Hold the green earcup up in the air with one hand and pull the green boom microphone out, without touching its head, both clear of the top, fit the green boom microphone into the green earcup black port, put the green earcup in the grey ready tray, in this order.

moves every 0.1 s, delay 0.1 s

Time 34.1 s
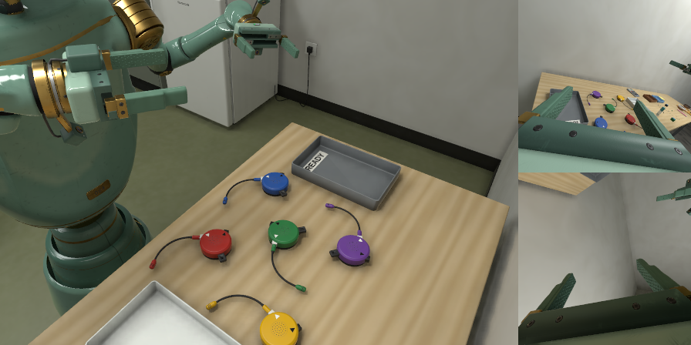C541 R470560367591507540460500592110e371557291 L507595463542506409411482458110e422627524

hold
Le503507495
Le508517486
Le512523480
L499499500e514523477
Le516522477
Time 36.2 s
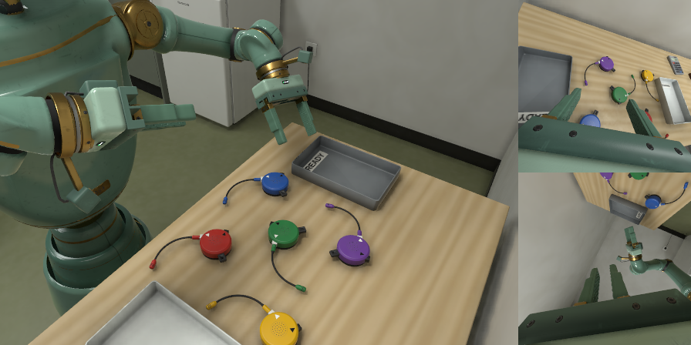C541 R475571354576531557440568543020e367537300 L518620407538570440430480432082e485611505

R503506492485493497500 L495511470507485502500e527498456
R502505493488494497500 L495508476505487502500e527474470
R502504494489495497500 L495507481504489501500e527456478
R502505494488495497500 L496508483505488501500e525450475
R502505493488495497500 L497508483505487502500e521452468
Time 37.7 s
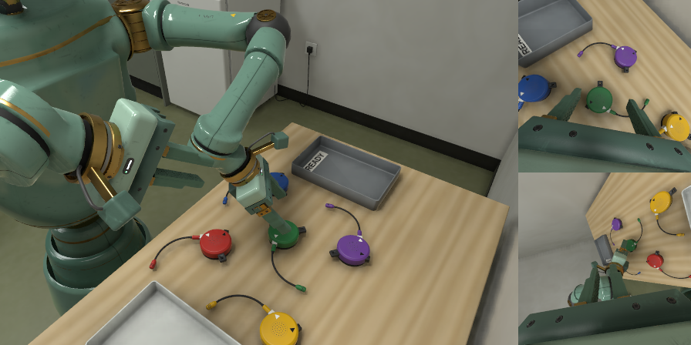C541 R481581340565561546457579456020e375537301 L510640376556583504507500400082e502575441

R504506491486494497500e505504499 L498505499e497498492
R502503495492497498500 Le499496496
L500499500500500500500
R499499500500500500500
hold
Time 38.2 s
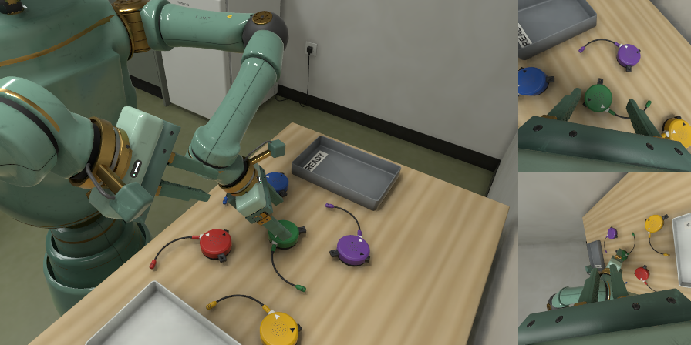C541 R482583336564565540464572441020e376539301 L509642375556582506511500401082e501574436

L500500500
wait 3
R499499501 L499499501
R499499502
hold
hold
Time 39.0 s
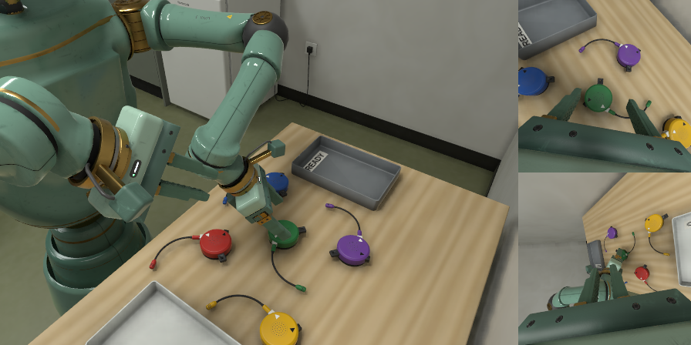C541 R482583337564565541463572441020e376538301 L509642375556582506511500401082e501574436

L502510504e500499500
L504521507500501500500e500501500
L506526506e500504499
L507527504e500508498
L506523502
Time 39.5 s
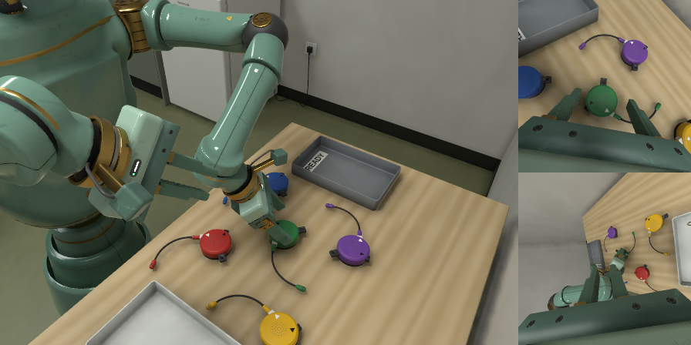C541 R482583337564565541463572441020e376539301 L511651377556582506511500401082e501576436

L504516501
L501508501
hold
hold
L500499500500500500460
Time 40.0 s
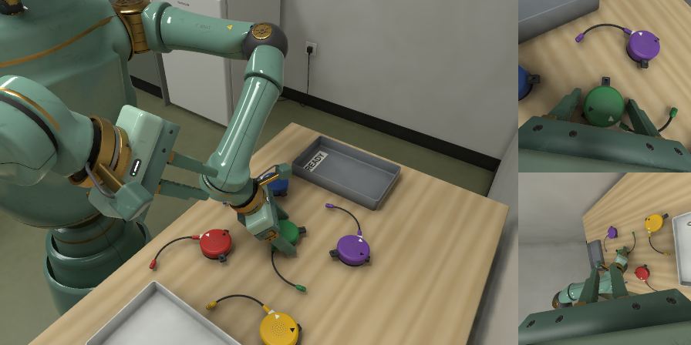C541 R482583337564565541463572441020e376539301 L513658378556582506511500401082e501579436

L500499500500500500460
L500499500500500500460
L499499500500500500490
L499499500500500500490
L500499500500500499490
hold
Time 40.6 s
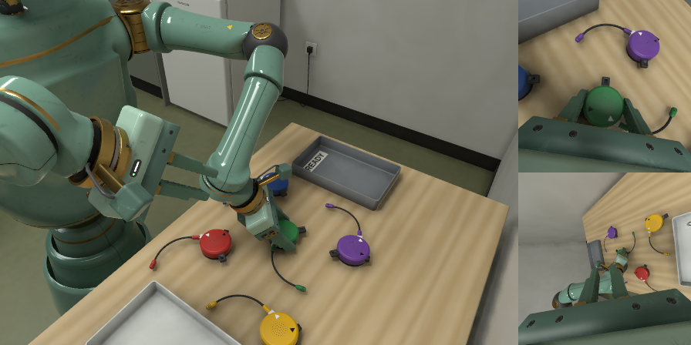C541 R482583337564565541463572441020e376539301 L513657377556582506511500401064e501579435

hold
hold
hold
L499489500499500502500
L498479499497500504500
L497476498494499508500
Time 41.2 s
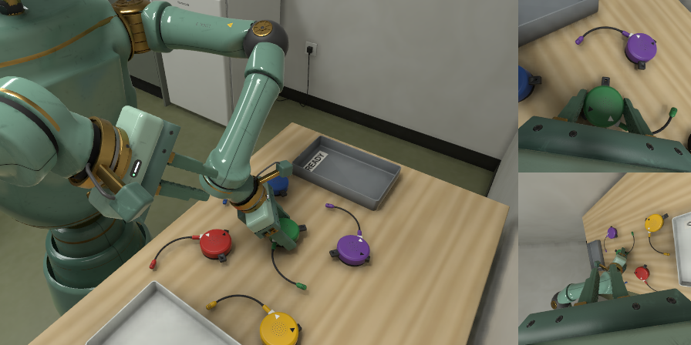C541 R482583337564565541463572441020e376539301 L513653377554584504511498401064e502576438

L497479498491498512500
L496480497489498514500
L496481495488498514500
L496481495489498514500
L495480495489498515500
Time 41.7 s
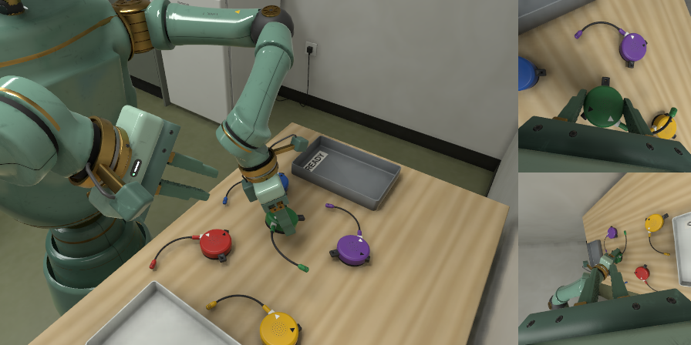C541 R482583337564565541463572441020e376539301 L511642375532594488516482403064e505576451

L495479494488498515500
L495480493488498514500
L495480492489498514500
R500499501 L495479491489498515500
R505499508498499499500 L494480491489498515500
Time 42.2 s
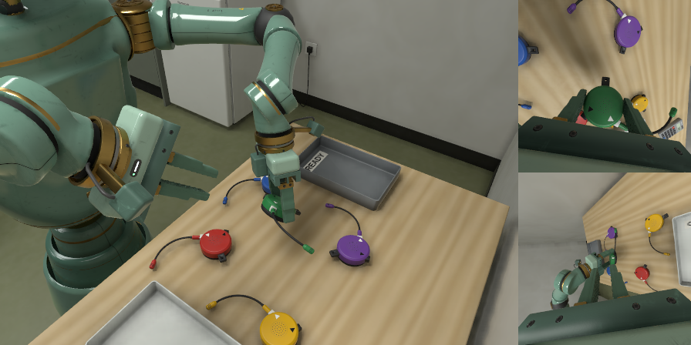C541 R482583337564565541463572441020e376539301 L508631370506595469527468409064e506579460

R512500517495498499500 L494479491489498514500
R519504523493497499500 L494479491489498514500
R523508525492497498500 L495479491488498514500
R524513522492496498500 L494480490488498514500
R523516519492496498500 L494479489489498514500
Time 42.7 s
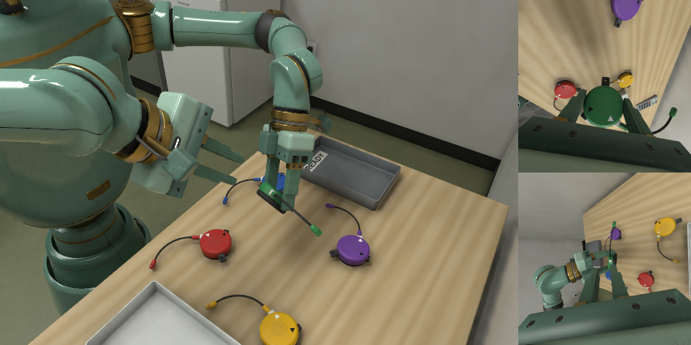C541 R493587348563569536469565431020e389535309 L505619365483584449541459419064e506583464

R519516514494497498500e524499516 L494480489491498512500
R514513509496499498500e517500512 L495483490493499509500
R507507504e509501506 L496489494495499506500
R503503502499500499500 L498495497
L499497499499500501500
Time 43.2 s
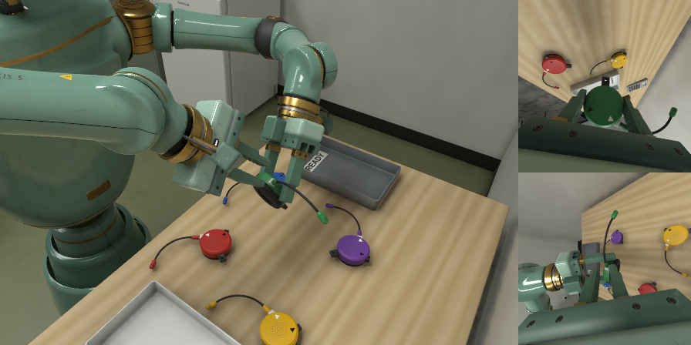C541 R500593353564569533473561425020e398536314 L503612361473575439549457424064e506586464

hold
hold
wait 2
R504505501
R509510502501500500500
R512512504
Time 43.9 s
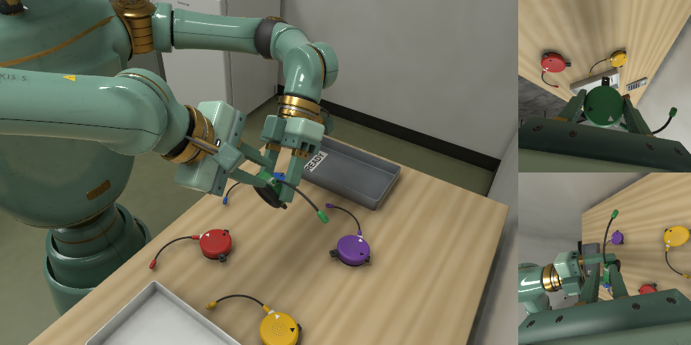C541 R501594353564569533473561425020e398536314 L503612361472574439549457424064e506586464

R512512505500499500500
R510510505
R506507504500500500500
R503503502
hold
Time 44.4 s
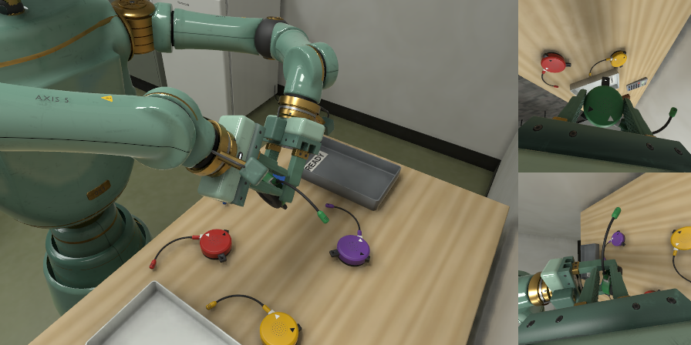C541 R506600355563569534473561425020e405541316 L503612361472574439549457424064e506586464

hold
R499500500500500500480
hold
hold
hold
